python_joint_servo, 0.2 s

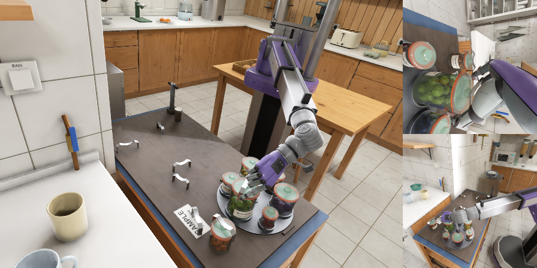R joints -33 84 261 -50 -63 21, 803 320 142, 15 -63 -76, 97 24 0, 57, tips 15 -5 123, 17 103 119, 7 32 70, -8 29 64, -17 31 56. Torso joints 702. Base. Camera 1367 521 674, -69 -49 -54, -63 77 11
arm.servo_j([-0.583, 1.469, 0.261, -0.881, -1.099, 0.372])
arm.gripper.move(0.057)
arm.move_thumb(0.015, -0.005, 0.123)
arm.move_index(0.017, 0.103, 0.119)
arm.move_middle(0.007, 0.032, 0.070)
arm.move_ring(-0.008, 0.029, 0.064)
arm.move_little(-0.017, 0.031, 0.056)
torso.move(0.702)
base.move(0.000, 0.000, 0.000)

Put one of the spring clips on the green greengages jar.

arm.servo_j([-0.583, 1.467, 0.261, -0.880, -1.097, 0.374])
arm.gripper.move(0.042)
arm.move_thumb(0.017, 0.030, 0.122)
arm.move_index(0.017, 0.071, 0.123)
arm.move_ring(-0.008, 0.029, 0.063)
arm.move_little(-0.017, 0.031, 0.058)
